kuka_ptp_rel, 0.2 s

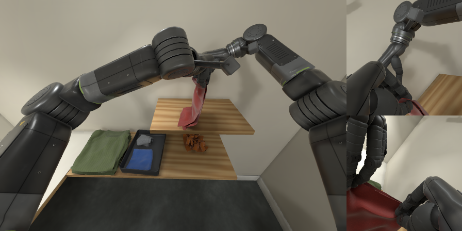R joints 106 26 -78 42 137 -80 -55, 595 -117 549, 8 39 -92, 19 90 40, 0, tips 13 40 124, 22 49 125, 4 51 125, -12 47 121, -28 49 110. L joints 102 13 -68 101 48 -73 59, 485 -116 564, 46 -29 -84, -71 44 -54, 0, tips 13 -36 124, 18 -49 125, 4 -49 125, -12 -47 122, -27 -55 108. Torso joints 399. Base. Head 0 35. Camera 82 -1 707, 81 0 -58, 0 -100 0

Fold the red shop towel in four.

R: PTP_REL {A1 -0.70, A2 0.76, A3 -0.10, A4 -0.91, A5 -0.84, A6 -2.10, A7 -1.66}
L: PTP_REL {A1 -0.87, A2 -2.57, A3 -1.29, A4 -1.30, A5 -2.23, A6 0.08, A7 1.17}
